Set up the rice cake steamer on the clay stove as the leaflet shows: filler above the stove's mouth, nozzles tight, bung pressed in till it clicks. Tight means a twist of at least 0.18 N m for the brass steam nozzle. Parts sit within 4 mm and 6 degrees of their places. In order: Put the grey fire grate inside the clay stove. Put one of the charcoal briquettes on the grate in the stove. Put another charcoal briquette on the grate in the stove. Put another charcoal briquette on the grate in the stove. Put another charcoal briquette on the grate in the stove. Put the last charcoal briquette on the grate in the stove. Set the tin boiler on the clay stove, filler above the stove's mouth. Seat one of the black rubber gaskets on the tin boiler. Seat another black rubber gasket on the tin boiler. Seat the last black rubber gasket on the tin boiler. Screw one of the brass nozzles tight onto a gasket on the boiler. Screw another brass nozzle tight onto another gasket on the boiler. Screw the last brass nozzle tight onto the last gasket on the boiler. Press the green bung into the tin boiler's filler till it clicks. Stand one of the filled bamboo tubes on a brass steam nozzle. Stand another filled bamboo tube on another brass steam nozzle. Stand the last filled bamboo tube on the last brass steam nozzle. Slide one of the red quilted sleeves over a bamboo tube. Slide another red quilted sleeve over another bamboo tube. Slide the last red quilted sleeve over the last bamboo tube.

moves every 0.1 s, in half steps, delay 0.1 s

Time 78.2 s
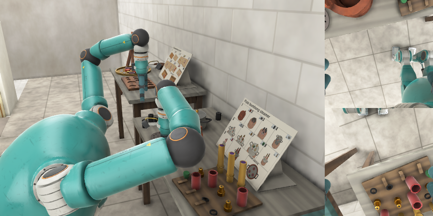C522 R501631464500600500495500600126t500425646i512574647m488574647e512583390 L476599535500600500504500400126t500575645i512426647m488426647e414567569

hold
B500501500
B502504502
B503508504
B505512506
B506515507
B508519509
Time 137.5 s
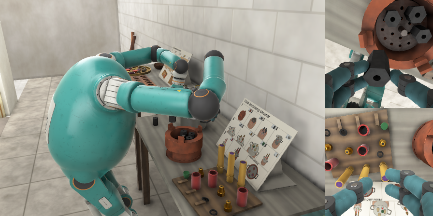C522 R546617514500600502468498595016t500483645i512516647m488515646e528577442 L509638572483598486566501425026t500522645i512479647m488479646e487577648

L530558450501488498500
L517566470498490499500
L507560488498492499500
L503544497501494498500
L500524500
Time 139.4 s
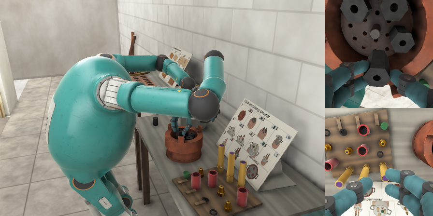C522 R546617514500600502468498595016t500483645i512516647m488515646e528577442 L516658560484597484575501434026t500522645i512479647m488479646e495589637

L500534500
L500528500
L500522500
L498516499t500493498i500505499m500505499
L498508499t500498500i500502500m500502500
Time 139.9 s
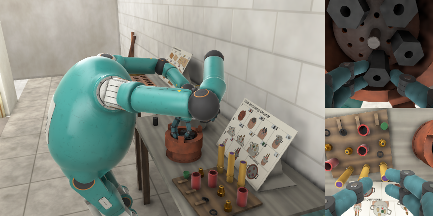C522 R546617514500600502468498595016t500483645i512516647m488516646e528577442 L516666560484597484575501434026t500522645i512479647m488479646e494594636

L500502500t500501500i500499500m500499500
Lt500502500i500498500m500498500
Lt500502500i500498500m500498500
Lm500498500
hold
Li500498500
Lt500501500
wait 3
L500478500t500502500i500499500m500498500
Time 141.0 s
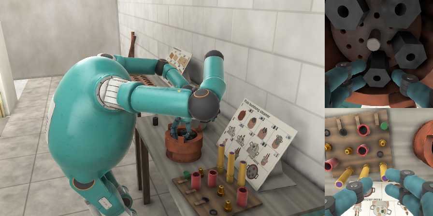C522 R546617514500600502468498595016t500483645i512516647m488516646e528577442 L516667560484597484575501434033t500526646i512475647m488476647e494594636

L499454502
L495432511500494500500
L491424527502488501500
L483438556506480501500
L474462580508474501500
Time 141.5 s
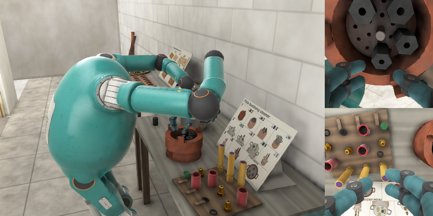C522 R546617514500600502468498595016t500483645i512516647m488515646e528577442 L515654563485597483578501437036t500528646i512474647m488474647e493587640

L468490595507472503500e445474574
L467510599507472503500
L467522599509470504500
L467524599509470504500
L467526599509472504500
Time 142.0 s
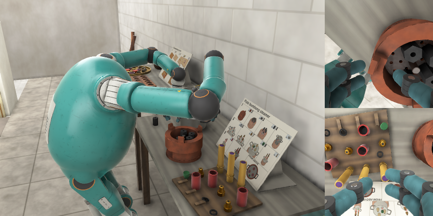C522 R546617514500600502468498595016t500483645i512516647m488516646e528577442 L508651587487598487591507460037t500528646i512474647m488474647e478581659

L467526599509472504500
L467526599507472503500
L467524597507472505500
L467524597508472506500e430484531
L467526599508470506500
